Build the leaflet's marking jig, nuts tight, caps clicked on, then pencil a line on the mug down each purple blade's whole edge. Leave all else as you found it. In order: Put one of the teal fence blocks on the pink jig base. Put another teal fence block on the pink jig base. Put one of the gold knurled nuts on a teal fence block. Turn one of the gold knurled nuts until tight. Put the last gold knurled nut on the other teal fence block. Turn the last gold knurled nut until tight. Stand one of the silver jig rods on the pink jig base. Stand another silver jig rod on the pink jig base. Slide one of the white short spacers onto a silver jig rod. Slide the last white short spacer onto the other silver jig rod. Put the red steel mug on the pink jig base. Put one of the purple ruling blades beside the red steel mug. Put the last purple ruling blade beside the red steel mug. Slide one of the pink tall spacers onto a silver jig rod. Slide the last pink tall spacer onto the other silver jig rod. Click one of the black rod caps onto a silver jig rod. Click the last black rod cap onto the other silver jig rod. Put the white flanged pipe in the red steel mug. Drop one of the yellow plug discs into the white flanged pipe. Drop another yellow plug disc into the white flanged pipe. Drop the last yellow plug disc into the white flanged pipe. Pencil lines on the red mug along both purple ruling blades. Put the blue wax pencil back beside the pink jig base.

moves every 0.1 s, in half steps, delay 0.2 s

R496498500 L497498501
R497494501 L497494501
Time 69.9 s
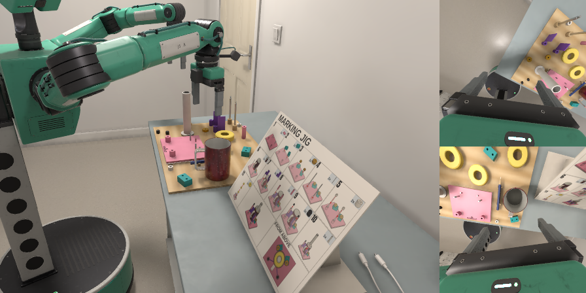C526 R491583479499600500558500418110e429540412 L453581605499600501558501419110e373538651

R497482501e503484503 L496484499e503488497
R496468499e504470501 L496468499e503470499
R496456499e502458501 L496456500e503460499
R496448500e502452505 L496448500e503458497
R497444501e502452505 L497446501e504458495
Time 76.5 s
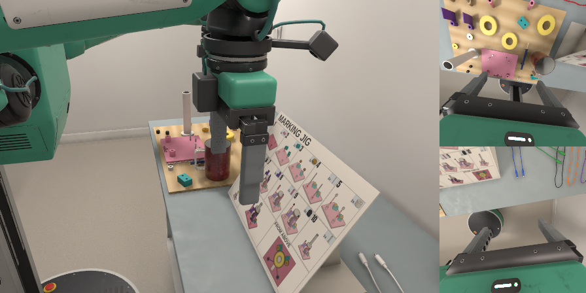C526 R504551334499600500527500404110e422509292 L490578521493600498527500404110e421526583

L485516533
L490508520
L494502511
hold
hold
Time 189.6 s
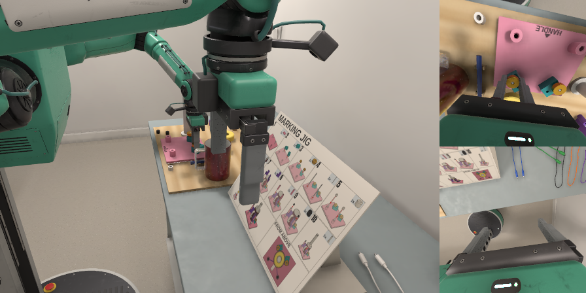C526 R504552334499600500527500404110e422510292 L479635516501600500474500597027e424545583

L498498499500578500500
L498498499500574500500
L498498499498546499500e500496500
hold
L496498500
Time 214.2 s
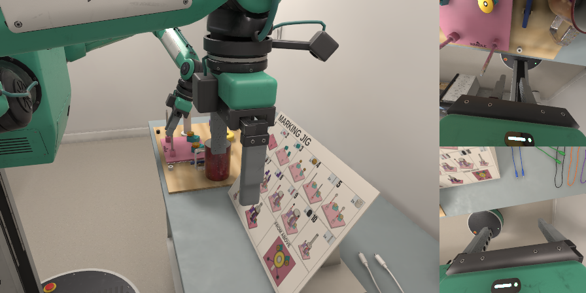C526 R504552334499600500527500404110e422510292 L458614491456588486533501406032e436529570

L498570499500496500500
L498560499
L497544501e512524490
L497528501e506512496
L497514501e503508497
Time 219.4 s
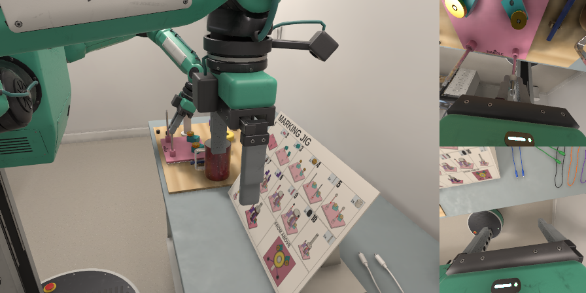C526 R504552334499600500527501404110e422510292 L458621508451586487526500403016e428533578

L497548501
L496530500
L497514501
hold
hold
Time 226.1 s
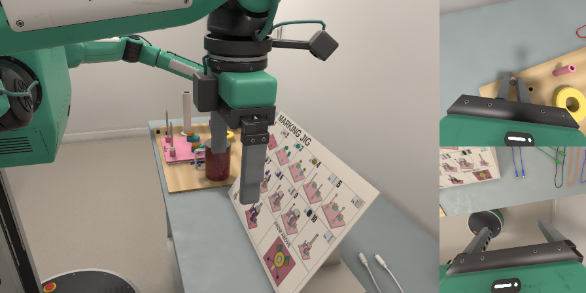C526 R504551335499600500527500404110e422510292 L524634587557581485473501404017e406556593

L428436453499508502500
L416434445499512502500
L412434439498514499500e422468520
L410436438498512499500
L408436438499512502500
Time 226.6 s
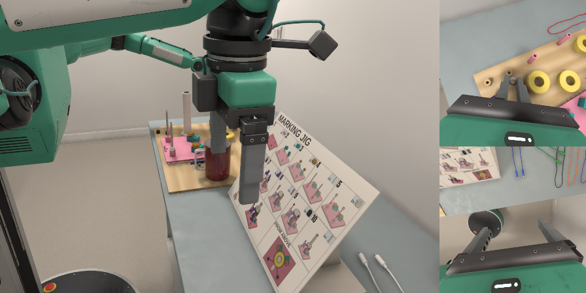C526 R504551335499600500527500404110e422510292 L506616575556581480465501406017e387546600

L406440437499514502500
L404442436500514500500
L403446434498514499500
L401454433497514501500
L401470433499514502500
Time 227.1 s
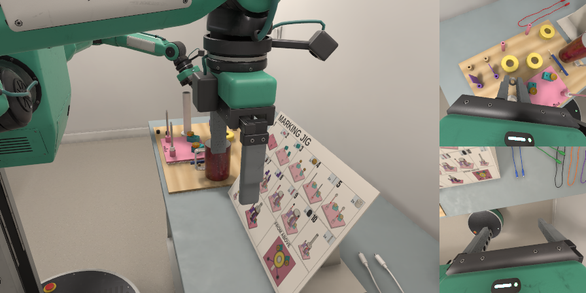C526 R504551335499600500527500404110e423510292 L481600557553581474455501411017e364544602

L403488434499514502500
L412502439499512502500
L425510450500512500500
L443516464498510499500
L461518474
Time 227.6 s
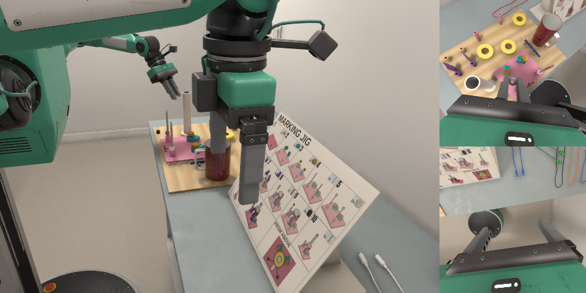C526 R504551334499600500527500404110e423510292 L456597540549581468445501417017e347547601

L480518486499502502500
L491516495
L498510499
L497504501
hold
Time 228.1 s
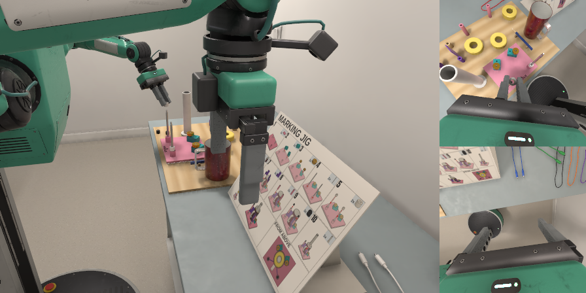C526 R504552335499600500527500404110e423510292 L451602537548581466443500418017e344548600

hold
L498514499
L500528500501500498500
L500528500
L498522499
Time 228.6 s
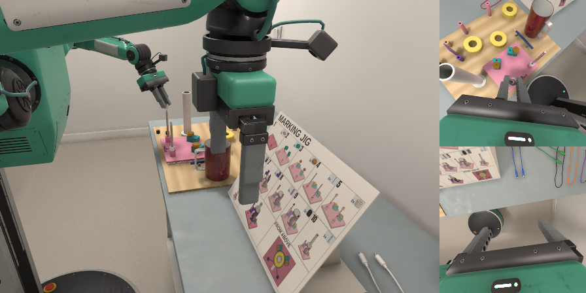C526 R504552334499600500527500404110e423510292 L451605537548581466443500418017e344548600

L498512499
hold
hold
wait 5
L498520499
L498546499
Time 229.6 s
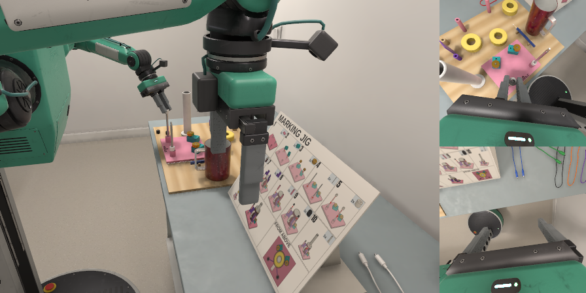C526 R504551335499600500527500404110e423510292 L451608537549581466443500418017e345549600

L499566502
L499576502
L497572501e530502505
L496560500e528500504
L496544500
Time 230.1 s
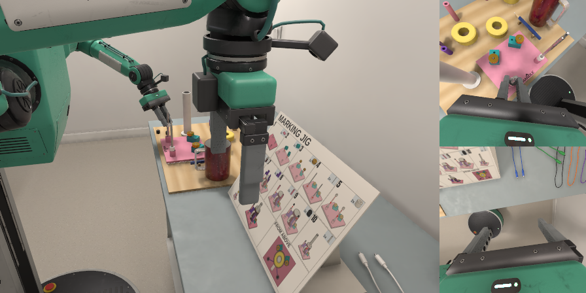C526 R504551335499600500527500404110e423509292 L452626537549581466443500418017e350550601

L498528499
L498512499
hold
L497500501
hold
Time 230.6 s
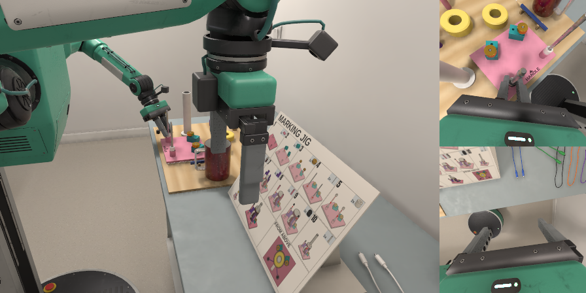C526 R504551334499600500527500404110e423509292 L451632537549580466443500418017e353550601

L497500501500500500513
hold
hold
hold
L498494499
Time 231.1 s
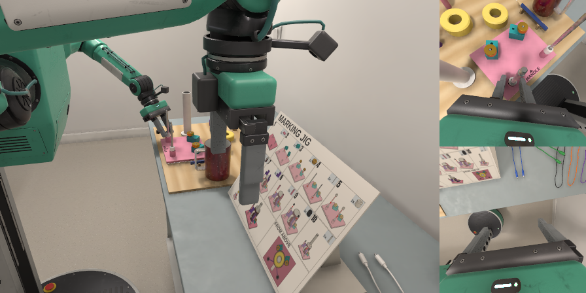C526 R504551335499600500527500404110e423509292 L451633537549580466443500418030e353550601

L498474499
L498450499
L498424499
L498406499
L498410499
L499424497499500502540
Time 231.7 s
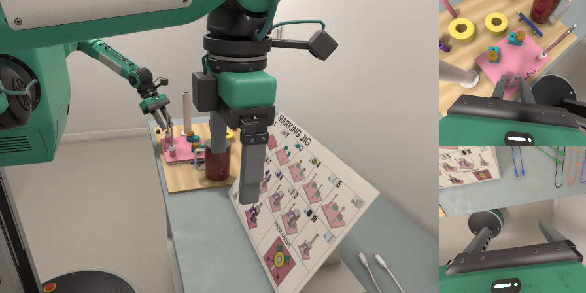C526 R504551335499600500527500404110e423509292 L451620537549581466443500418030e347549601

L505446493499498502540
L511464487501496503540
L521478478504492506540
L532486467507486509534e583480508
L541492454508482514500e623468504
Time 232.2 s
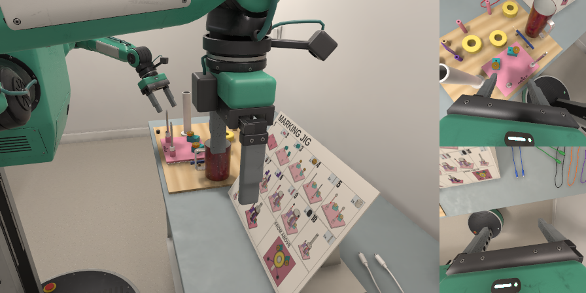C526 R504551335499600500527500404110e423509292 L453604535548582468445500416082e351547601

L549494444509478516500e644462497
L546496447507480515500e635466487
L536496456506484513500
L523498468505488508500
L519500473503490508500
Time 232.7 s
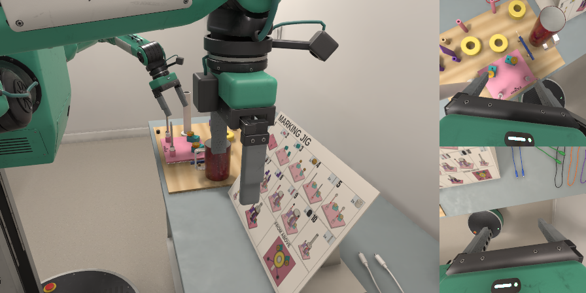C526 R505552334499600500527500404110e423510292 L465603522540590482460500408105e384538600

L531504463502486511500
L546508447504478517500
L560510426505472521500e645474427
L570512415505470526500e651476407
L572512412505470527500e639488399
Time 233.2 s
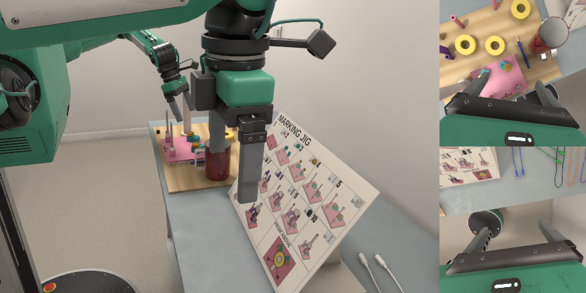C526 R504551335499600500527500404110e423510292 L475604511530595492476500403105e413533589

L567510414503470527500e621500394
L557508423500472523500e593504407
L548508435499476519500
L537508452499482515500
L528506466498486510500
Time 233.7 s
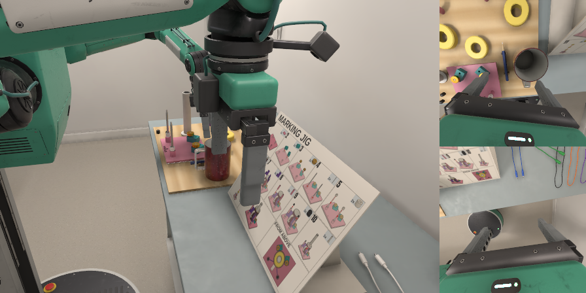C526 R504552334499600500527500404110e422510292 L494608488507600501504501400105e443533562

L514508480498492506500
L505512493
hold
hold
hold
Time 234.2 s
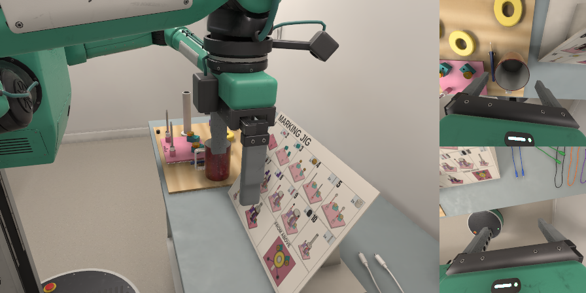C526 R504552334499600500527500404110e422510292 L500611481499600501513501401105e448536556

hold
L497522501
L497546503
L497556503501498498500
L499552504e507524492
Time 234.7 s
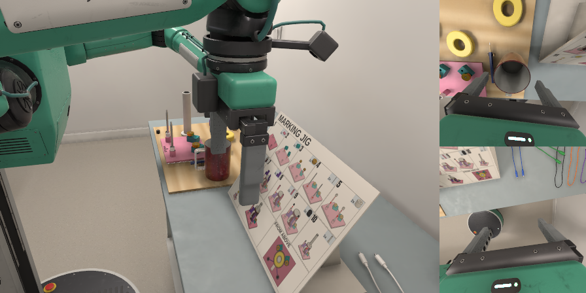C526 R504552334499600500527501404110e422510292 L500616481499600500512501401105e449539556

L497538503
L497522503
hold
hold
L497498501500500500473
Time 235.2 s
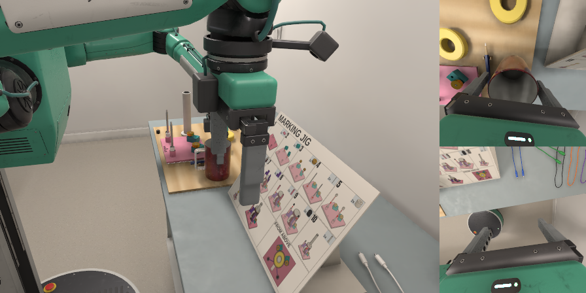C526 R504552334499600500527500404110e422510292 L500625482500600501513501401105e449543555

hold
hold
hold
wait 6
L497478503
L497456503
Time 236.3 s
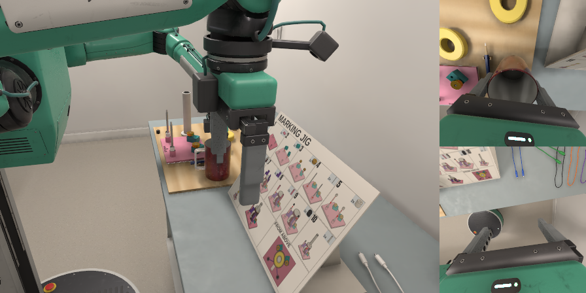C526 R504552334499600500527500404110e422510292 L500625482500600501513501401087e449543555

L497446503
L495450507
L496466516
L496484526500498500500e487488517
L494490545e479488528
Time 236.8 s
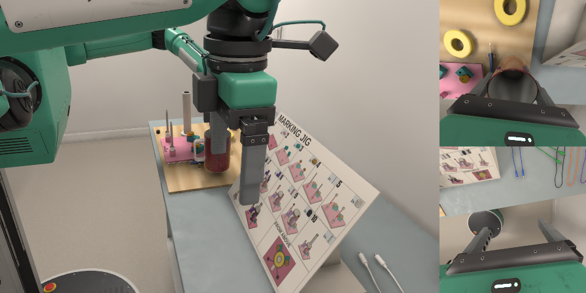C526 R504552334499600500527500404110e422510292 L500615483500600501513501401087e447538557

L487484562500496500500
L478476575500494500500
L472472579500494500500
L471474570500496500500
L474480557500496500500e463490535
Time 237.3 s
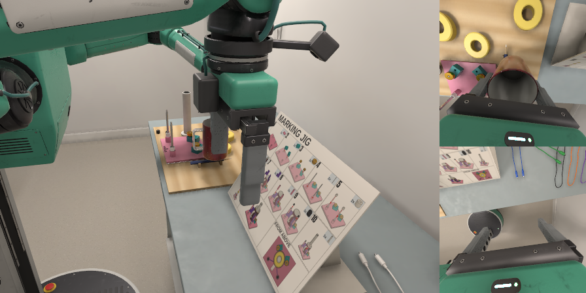C526 R504552334499600500527501404110e422510292 L496611498500600501517501401087e437535570

L478488541e471490525
L480492531500498500500
L472496534499496502500
L460496545
L439496554500496500500
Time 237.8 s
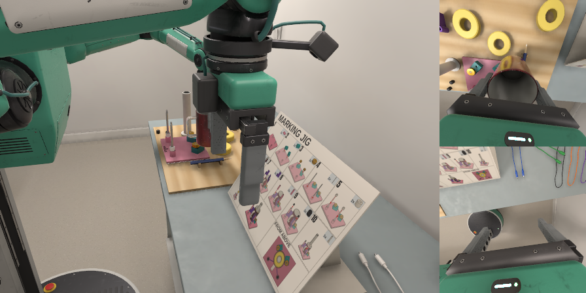C526 R504552334499600500527501404110e422510292 L490607511500600501520501402087e427533579

L427492558502494501500e428494550
L430490550502494501500
L440490539500496500500
L456500526500496500500
L470506517
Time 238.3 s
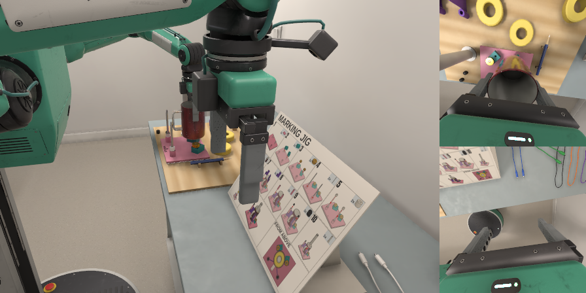C526 R504551335499600500527500404110e422510292 L474606524500600501524501403087e409533591

L484512509
L494512504
L497506501
hold
hold
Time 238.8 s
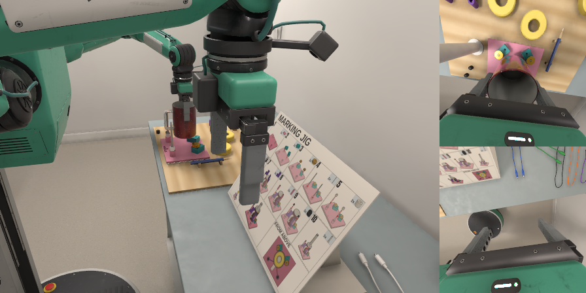C526 R504552334499600500527500404110e422510292 L469609527500600501526501403087e405535593

L496514499499500502500
L496532499499502502500
L498542499
L498540499e513512494
L497532501
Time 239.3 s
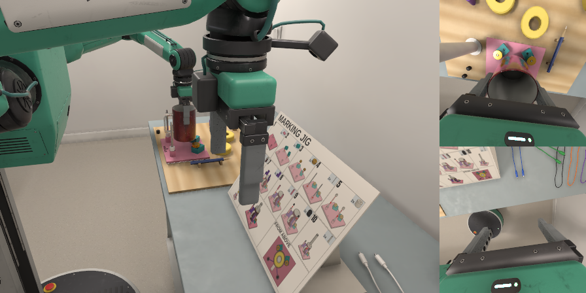C526 R504552334499600500527500404110e422510292 L468614527499600501525501403087e407538592

L499520502
L501510503
L502504501
L502500501
hold
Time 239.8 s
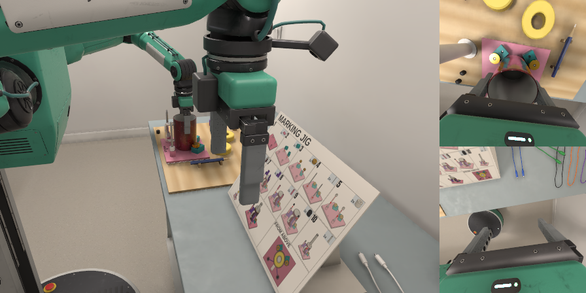C526 R504551334499600500527500404110e422510292 L469621527499600501525501403087e408540592

hold
L497500501500500500512
hold
hold
hold
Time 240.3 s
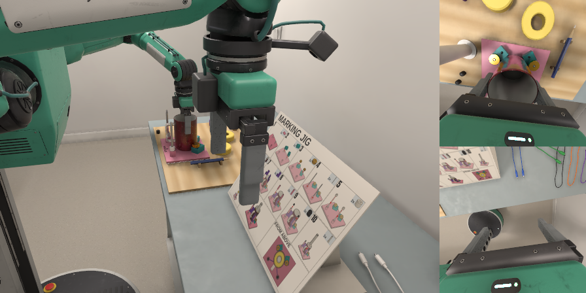C526 R504552334499600500527500404110e422510292 L469621527499600501525501403099e408540592

L497496501
L497476501
L497454501
L496440499
L497438501500500500460
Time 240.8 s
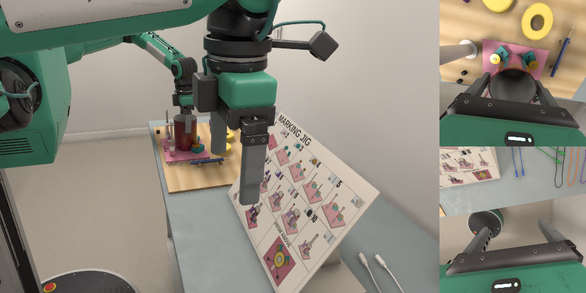C526 R504552334499600500527500404110e422510292 L469617527499600501525501403099e407538592

L505452510500500500460e493480502
L512472519500500500460e496484500
L518492530499500502460
L523504536499500502473
L521504534
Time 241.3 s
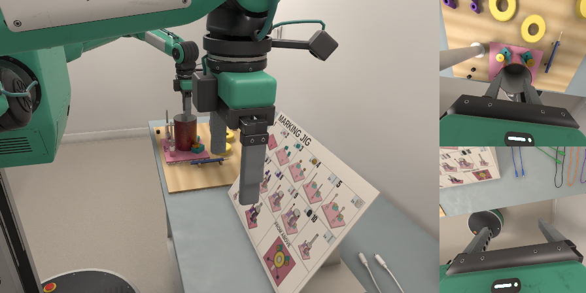C526 R504552334499600500527500404110e422510292 L472607531499600501525501403027e405534592

L518500530
L527500542501498498500
L538504557
L551518575e507510498
L560530585e515512495
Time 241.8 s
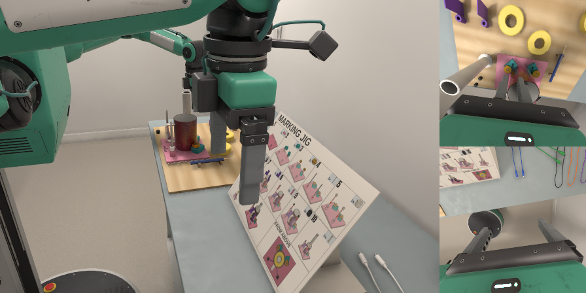C526 R504552334499600500527500404110e422510292 L480608542499600501526501403021e405536593

L561538587e522518491
L559540587e525524490
L552536577499498497500e526520488
L544530564
L534524551
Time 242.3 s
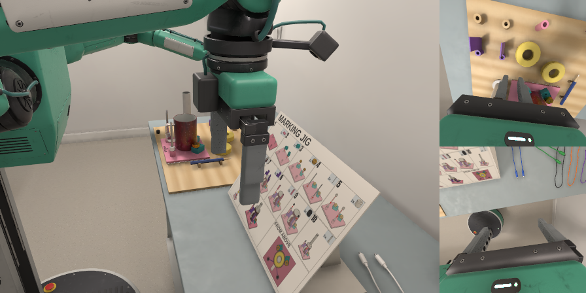C526 R504552335499600500527500404110e422510292 L497618565499600500526500403021e410540591

L526518538
L515516523
L503514508
hold
L498500499
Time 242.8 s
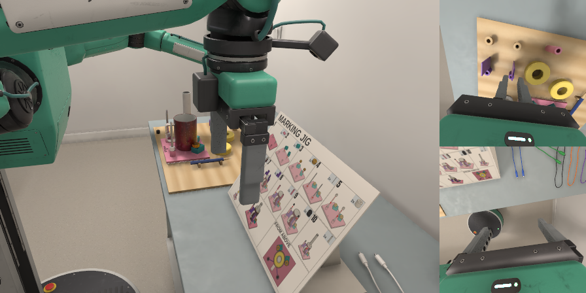C526 R504552334499600500527500404110e422510292 L503624574499600500526500404021e414544589

hold
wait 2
L498514499
L498530499
L497536501
L499532502503500499500
